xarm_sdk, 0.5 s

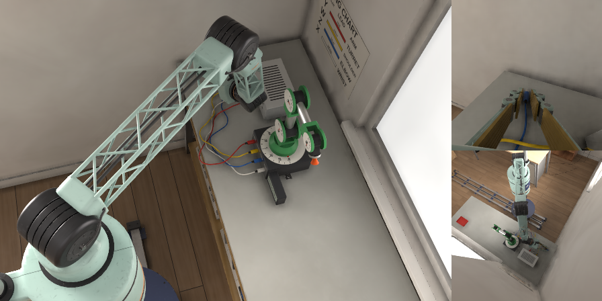R 779 -596 32, 81 19 -55, 23 -97 0, 23. Base. Camera -437 -209 1718, 44 -17 -88, -28 -96 5
arm.set_servo_cartesian([778.7, -596.1, 31.5, -179.8, -56.3, 13.0])
arm.set_gripper_position(110)
base.move(0.0, 0.0, 0.0)

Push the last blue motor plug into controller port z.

arm.set_servo_cartesian([780.1, -595.7, 28.9, -180.1, -56.3, 13.1])
arm.set_gripper_position(0)
